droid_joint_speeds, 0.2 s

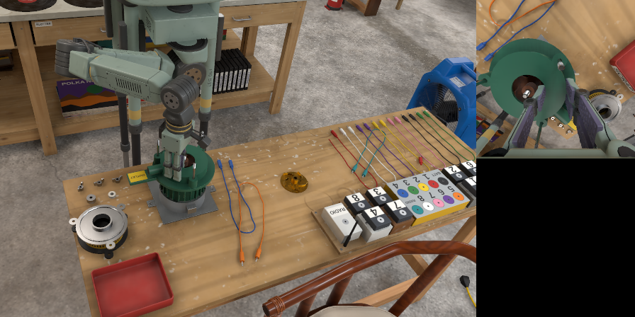R joints 85 107 -71 118 -65 98 -8, 587 -146 167, -1 0 -100, 71 -71 -1, 34. Torso joints 613. Base. Camera 1357 -430 998, -62 38 -69, 41 90 13

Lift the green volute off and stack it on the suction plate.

[-0.01, 0.07, 0.11, -0.09, 0.11, 0.09, -0.02, 0.77, 0.001, 0.000, 0.000, 0.00]
